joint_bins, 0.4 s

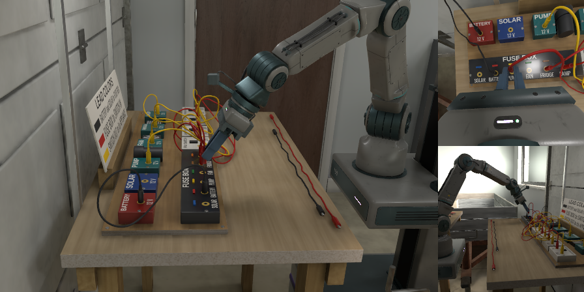R joints -54 28 -27 91 -9 35 40, 618 306 893, 55 1 -83, -1 -100 -1, 11. Torso joints 329. Base. Camera 672 1223 1266, -8 -93 -36, -100 7 3

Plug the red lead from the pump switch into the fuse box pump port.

126 131 127 135 125 117 131 0 128 128 128 128
